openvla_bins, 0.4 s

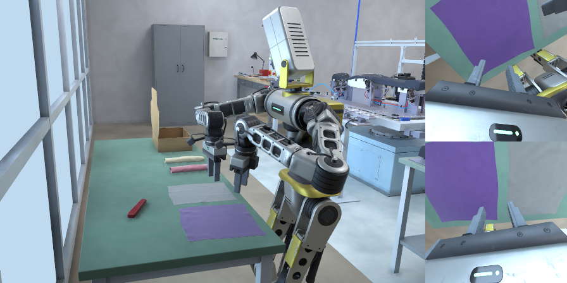R 4 125 1372, -1 97 24, -38 -23 90, 48. L 92 144 1222, -7 91 40, 47 -33 82, 46. Base. Camera 580, 2 -97 -25

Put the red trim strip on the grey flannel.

128 128 128 128 128 128 111 128 128 128 128 128 128 107 128 128 87
